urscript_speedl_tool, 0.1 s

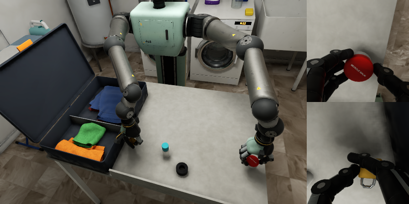R -174 786 525, 0 100 0, -84 0 55, 36, tips 0 -5 143, 23 -7 143, 0 48 147, -23 44 147. L 339 782 402, 0 100 1, 95 0 -32, 45, tips 0 33 145, 23 -16 147, 0 -29 147, -23 -22 147. Base. Camera 853, -7 70 71, 99 10 0

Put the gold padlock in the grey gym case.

speedl(in_tool([0.003, 0.001, -0.068, 0.00, 0.00, 0.00]), a=5) # right
rq_move(212) # right
set_thumb([0.000, 0.000, 0.000]) # right
set_index([0.000, 0.000, 0.000]) # right
set_middle([0.000, 0.000, 0.000]) # right
set_ring([0.000, 0.000, 0.000]) # right
speedl(in_tool([0.003, -0.009, -0.052, 0.00, 0.00, 0.00]), a=5) # left
rq_move(195) # left
set_thumb([0.000, 0.000, 0.000]) # left
set_index([0.000, 0.000, 0.000]) # left
set_middle([0.000, 0.000, 0.000]) # left
set_ring([0.000, 0.000, 0.000]) # left
set_base([0.000, 0.000, 0.00])
